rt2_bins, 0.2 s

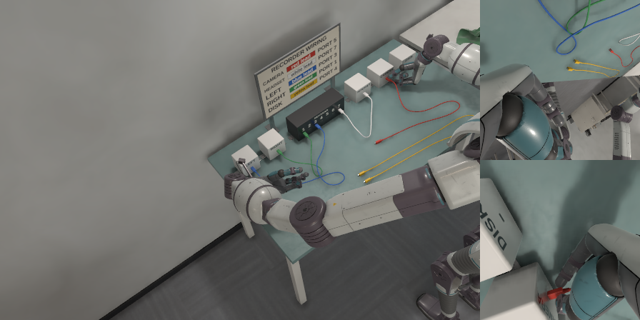R 769 -291 51, 72 59 -38, -42 -7 -91, 0, tips 13 47 150, 24 78 156, 9 55 80. L 537 425 214, -49 -77 41, 18 37 91, 11, tips 21 -36 153, 23 -80 155, 9 -54 93. Base. Camera -248 924 1560, 58 -21 -79, -55 -81 -19

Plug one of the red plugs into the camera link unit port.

0 124 123 129 128 128 128 230 131 124 130 127 131 128 128 128 133 128 128 128 128 128 128 232 128 128 128 128 128 128 128 128 128 128 128 128
